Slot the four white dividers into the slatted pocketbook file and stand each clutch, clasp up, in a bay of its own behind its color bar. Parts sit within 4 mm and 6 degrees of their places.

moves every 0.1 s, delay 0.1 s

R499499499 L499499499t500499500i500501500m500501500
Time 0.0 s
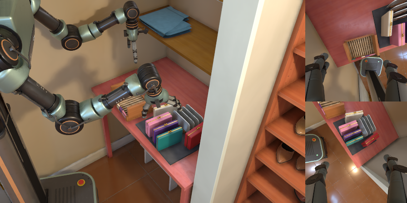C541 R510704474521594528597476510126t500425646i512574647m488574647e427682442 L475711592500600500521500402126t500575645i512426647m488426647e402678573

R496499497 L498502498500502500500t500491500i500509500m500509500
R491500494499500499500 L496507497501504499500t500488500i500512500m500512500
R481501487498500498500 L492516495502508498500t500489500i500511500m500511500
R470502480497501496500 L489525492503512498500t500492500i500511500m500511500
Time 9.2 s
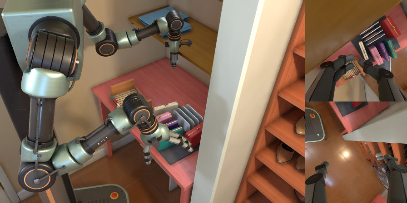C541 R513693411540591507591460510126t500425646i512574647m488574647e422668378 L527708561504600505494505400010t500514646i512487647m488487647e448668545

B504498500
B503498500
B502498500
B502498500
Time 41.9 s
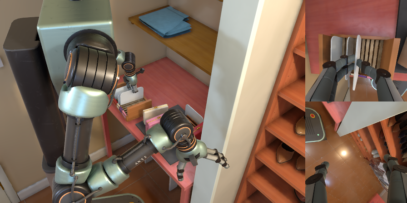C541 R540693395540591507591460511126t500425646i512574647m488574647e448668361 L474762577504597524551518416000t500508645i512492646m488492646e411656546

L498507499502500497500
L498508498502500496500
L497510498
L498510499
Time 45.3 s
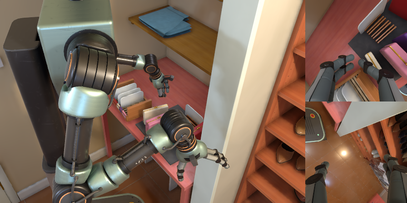C541 R540693395540591507591460511126t500425646i512574647m488574647e448668361 L519752558533592520477528407009t500514645i512488646m488488646e425668533

L540502479502520497500
L540504479501520497500
L540508480501520497500
L540511482501520497500
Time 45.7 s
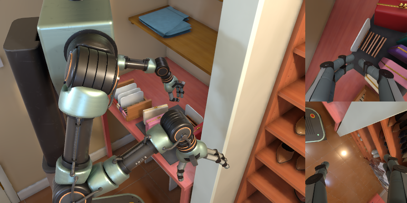C541 R540693395540591507591460511126t500425646i512574647m488574647e448668361 L537753550542590511452532418009t500514645i512488646m488488646e438673527

L539516484501520497500
L536517486501519497500
L527515489501515498500
L518511493500510498500
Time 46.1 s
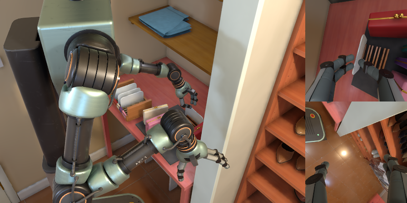C541 R540693395540591507591460511126t500425646i512574647m488574647e448668361 L553760544547589500433535434009t500514645i512488646m488488646e454673524

L508507497500505499500
L502504499
L499501500500501500500
hold
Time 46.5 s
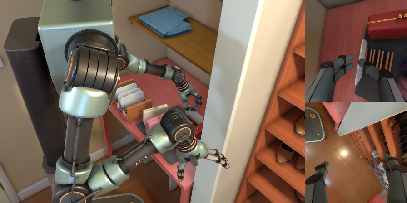C541 R540693395540591507591460511126t500425646i512574647m488574647e448668361 L557763542547588497429536439009t500514645i512488646m488488646e462672524

hold
hold
L499505499
L499512499
L499515499
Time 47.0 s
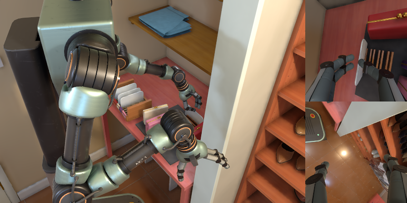C541 R540693395540591507591460511126t500425646i512574647m488574647e448668361 L557764542547588497429536439009t500514645i512488646m488488646e463672524

L500514500
L499510500
L499505500t500496500i500503500m500503500
L499502500m500504500
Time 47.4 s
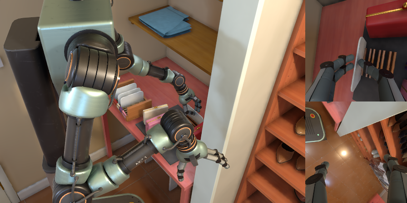C541 R540693395540591507591460511126t500425646i512574647m488574647e448668361 L557769542547588497429536439009t500514645i512488646m488488646e468671524

Lt500496500i500504500m500504500
L500500499t500496500i500504500m500504500
Lt500499500i500499500m500501500
Lt500494497i500503498m500504498
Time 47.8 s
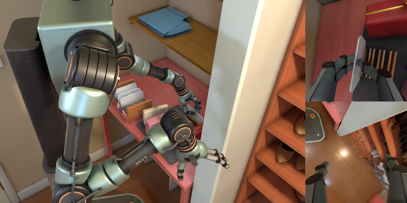C541 R540693395540591507591460511126t500425646i512574647m488574647e448668361 L557770542547588497429536439003t500510646i512490646m488490647e469671524

Lt500488494i500509496m500509496
Lt500484492i500513495m500513494
L499498500i500512495
L499491500i500512495m500513494
L499483501
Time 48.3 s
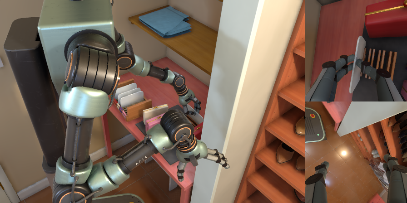C541 R540693395540591507591460511126t500425646i512574647m488574647e448668361 L557770542547588497429536439000t500508645i512491646m488491646e469671524

L499474501
L497468501500499500500
L489470505500494501500
L479477509499489502500
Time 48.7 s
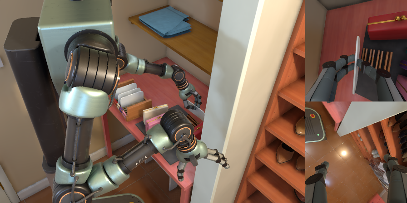C541 R540693395540591507591460511126t500425646i512574647m488574647e448668361 L556759542547588498430536438000t500508645i512492646m488492646e461673524

L471480513499485502500
L467479515499482501500
L463479515499481501500
L462480515499481502500
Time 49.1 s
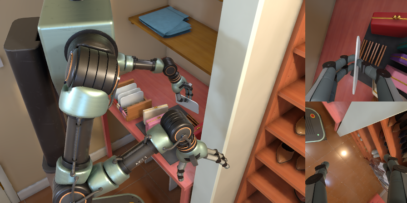C541 R540693395540591507591460511126t500425646i512574647m488574647e448668361 L544751548544589507445533424000t500508645i512492646m488493646e446673526

L460481514499481502500
L462484514499481501500
L462488514499480501500
L463491514498481502500
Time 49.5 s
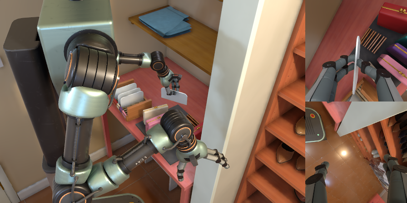C541 R540693395540591507591460511126t500425646i512574647m488574647e448668361 L527744553539590517467531411000t500508645i512492646m488493646e430670531

L462493515498481502500
L462495516498481501500
L460497517498480501500
L460498517498481501500
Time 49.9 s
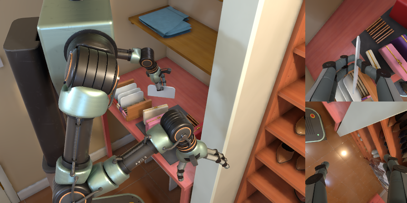C541 R540693395540591507591460511126t500425646i512574647m488574647e448668361 L511741560532592524492528404000t500508645i512492646m488493646e419664537

L459501517499481501500
L459505515498481501500
L461510512498480501500m500511495
L466514510498481501500
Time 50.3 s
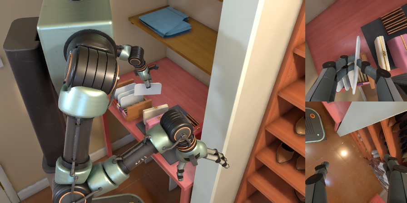C541 R540693395540591507591460511126t500425646i512574647m488574647e448668361 L494743566523593529518525405000t500508645i512492646m488493646e409656544

L472520507498481500500
L475524505498481500500
L478526503498482500500
L480527502499484500500
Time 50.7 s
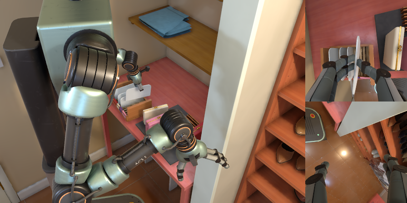C541 R539693395540591507591460511126t500425646i512574647m488574647e448668361 L482752569515594531543522413000t500508645i512492646m488492646e406655543

L486523502499490500500
L494518500500495500500
L499511500
L500506499
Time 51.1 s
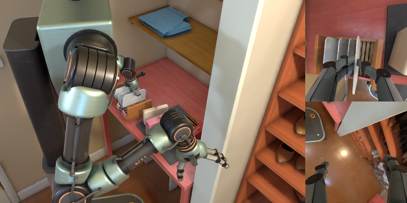C541 R539693395540591507591459511126t500425646i512574647m488574647e448668361 L477761569511594532554521419000t500508645i512492646m488492646e408658538

hold
hold
hold
L500501501496503498500
L500503502494505496500
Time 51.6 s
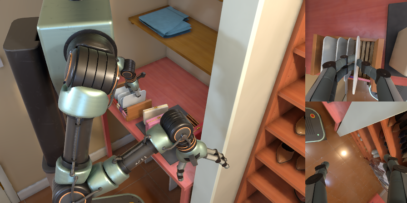C541 R540693395540591507591460511126t500425646i512574647m488574647e448668361 L478762569511594532554521418000t500508645i512492646m488492646e409660537

L500505502495504496500
L501506501
L499507499501500497500
L497508497503500496500
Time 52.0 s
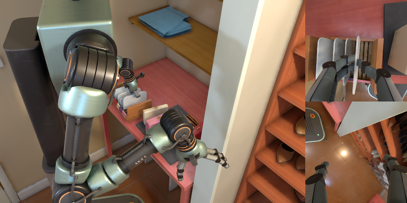C541 R539693395540591507591459511126t500425646i512574647m488574647e448668361 L478765570517595526551514415000t500508645i512492646m488492646e409658540

L496510498502500497500
L499511499
L500509500
L500506500
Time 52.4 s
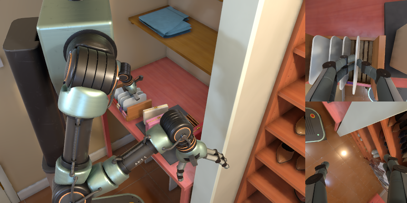C541 R539693395540591507591459511126t500425646i512574647m488574647e448668361 L477769569520594528552514415000t500508645i512492646m488493646e409660536

hold
hold
hold
L500500499t500489494i500508496m500508497
Lt500496498i500503499m500503499
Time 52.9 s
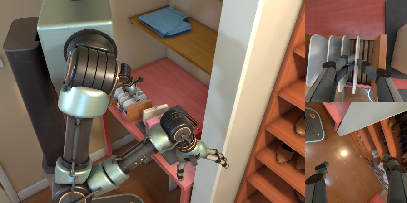C541 R540693395540591507591460511126t500425646i512574647m488574647e448668361 L477770569520594528552514415000t500508645i512492645m488493646e410661535

Lt500501500i500499500m500499500
L499499500t500502500i500498500m500498500
L499493500t500502500i500497500m500497500
L500484500t500499500i500499500m500500499
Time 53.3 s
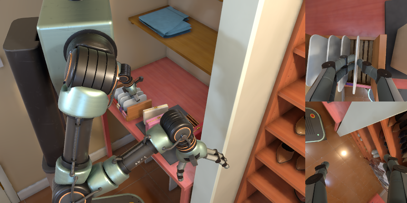C541 R540693395540591507591459511126t500425646i512574647m488574647e448668361 L477770569520594528552514415003t500510645i512491646m488491646e410661535

L502475498500502500500t500505500i500495500m500495500
L504469495500504500500t500514501i500486501m500486501
L511468486500510499500t500522500i500478501m500478501
L518468477499515499500t500527500i500473501m500473501
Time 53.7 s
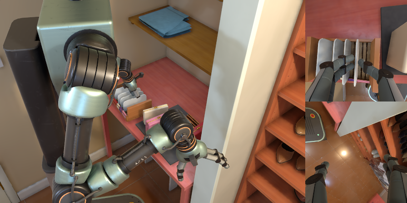C541 R540693395540591507591460511126t500425646i512574647m488574647e448668361 L478761568521594527549514414013t500516645i512485646m488486646e406656540

L521476472499518500500t500528500i500472500m500472500
L522483472499519500500t500528500i500471500m500471500
L521488473499520500500t500528500i500472500m500474500
L519490475498520500500t500524500i500478500m500474499
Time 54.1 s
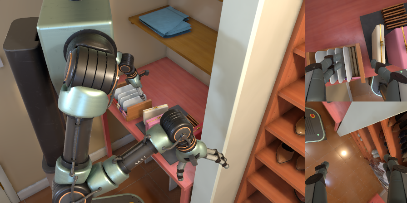C541 R539693395540591507591459511126t500425646i512574647m488574647e448668361 L487751558527594521527513405079t500549646i512452647m488453647e403655540

L516493477498520500500t500516500
L515494476498520500500t500507500i500490499m500489499
L515495475499520500500t500505499
L516496473499520500500t500502499
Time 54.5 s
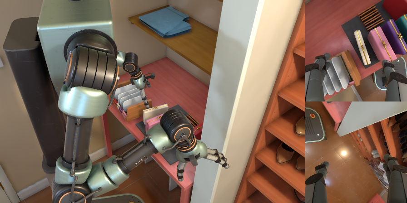C541 R540693395540591507591460511126t500425646i512574647m488574647e448668361 L494748548531594510499511401126t500573646i512429647m488427646e405657537

L514498473499520500500
L514498472498520500500
L513499472498520500500
L515500471499521500500
